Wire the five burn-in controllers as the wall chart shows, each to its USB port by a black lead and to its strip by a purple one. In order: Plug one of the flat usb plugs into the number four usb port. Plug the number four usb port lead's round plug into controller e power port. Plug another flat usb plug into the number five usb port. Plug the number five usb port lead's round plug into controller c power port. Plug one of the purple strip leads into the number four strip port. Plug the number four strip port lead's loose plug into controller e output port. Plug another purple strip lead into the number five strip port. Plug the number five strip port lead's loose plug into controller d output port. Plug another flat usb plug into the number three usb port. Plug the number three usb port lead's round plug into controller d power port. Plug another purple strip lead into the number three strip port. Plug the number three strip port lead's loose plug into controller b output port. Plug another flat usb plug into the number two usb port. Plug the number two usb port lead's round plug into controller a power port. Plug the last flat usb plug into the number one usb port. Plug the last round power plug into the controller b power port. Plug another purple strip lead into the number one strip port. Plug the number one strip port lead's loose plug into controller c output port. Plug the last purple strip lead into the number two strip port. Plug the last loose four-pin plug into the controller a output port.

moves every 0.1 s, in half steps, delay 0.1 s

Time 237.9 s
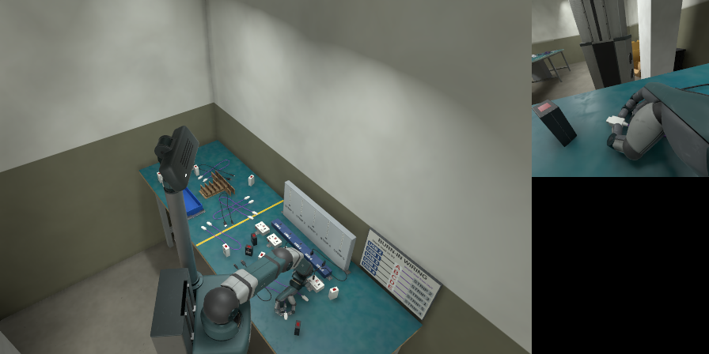C540 R528905476508564424400500490005t518532607i518559608m506545567e519804479

R498496500
R500496500t500505498i501493497m500500497
Rt500503499i501495498
Rt500502499i501496498m500499500
Rm500499502
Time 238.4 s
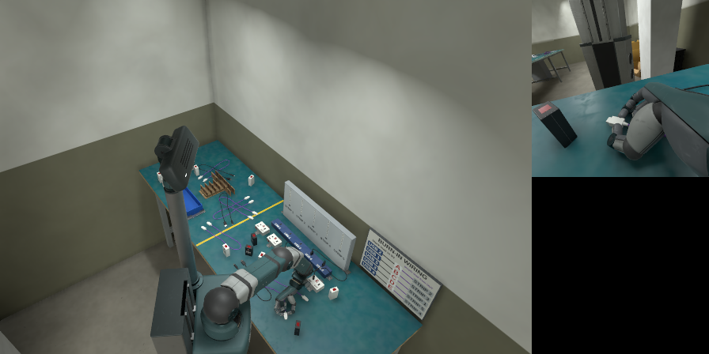C540 R528905476508564424400500490005t518532607i518559609m506545563e519803479

R500496500t500505497i501493496m500499503
R500490500t501510495i502489494
R500482500t501513493i503486492m500501500
R500476500m500501498
R500476498t501514493
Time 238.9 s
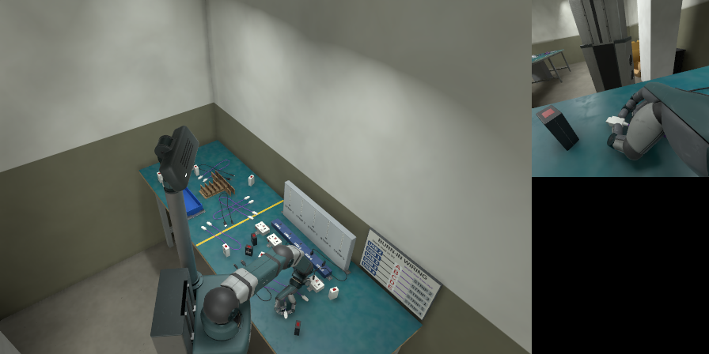C540 R528902476508564424400500490005t518532607i518559609m506545565e519799480

R500478500i503485491
R500486500m500500499
hold
R500498498
hold
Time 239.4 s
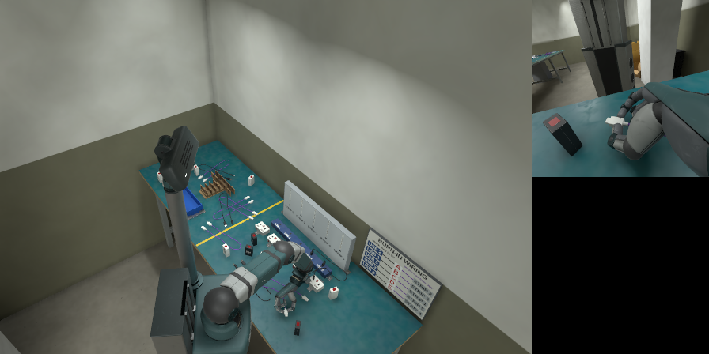C540 R528898476508564424400500490004t517533607i520559609m506545563e520795480

hold
R500490500502500498500
R500480500507500495500
R500462500514500490500
R498446498519500485500
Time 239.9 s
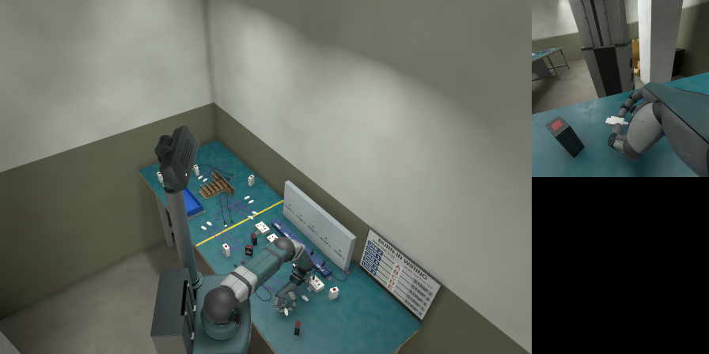C540 R528895476510568427401504490004t517533607i520559609m506545563e520786481

R499430496523500482500t503515492i502484490
R499420496528500478500t503518490i502482488
R498420498526502476500t504520488i504479486
R498424500522506477500t503523485i505478483
R501434506514510476500t503525483i506476481
